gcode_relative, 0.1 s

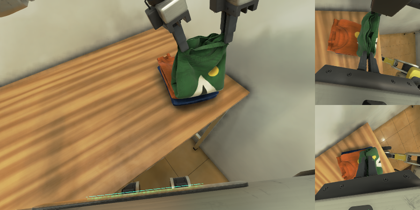R 456 -230 1022, -12 -23 -97, -97 -16 16, 7. L 434 -105 1021, -7 -44 -89, -97 -16 16, 6. Base. Head -6 57. Camera 109 -7 1251, 54 -5 -84, -10 -99 0

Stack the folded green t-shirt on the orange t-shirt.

T1 G91 G1 X8.3 Y2.0 Z-3.9 A-0.2 B0.3 C0.0 S5.4
T2 G91 G1 X8.1 Y1.9 Z-4.3 A-0.1 B0.3 C0.2 S7.6
